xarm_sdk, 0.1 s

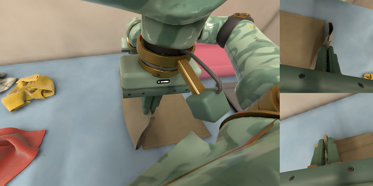R 630 -317 141, 63 -21 -75, -42 -90 -10, 8. L 258 -135 262, 3 8 -100, 42 90 9, 3. Base. Head -35 52. Camera 162 -44 484, 50 -35 -79, -57 -82 0
right.set_servo_cartesian([629.5, -317.4, 140.5, -172.0, -41.2, -30.5])
right.set_gripper_position(58)
left.set_servo_cartesian([258.3, -134.9, 262.1, 175.1, -0.6, 155.0])
left.set_gripper_position(22)
base.move(0.0, 0.0, 0.0)
head.move(-34.9, 52.1)

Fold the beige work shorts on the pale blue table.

right.set_servo_cartesian([627.8, -321.5, 137.9, -171.5, -41.4, -30.8])
right.set_gripper_position(32)
left.set_servo_cartesian([256.0, -138.0, 260.2, 175.0, -0.5, 155.0])
left.set_gripper_position(6)
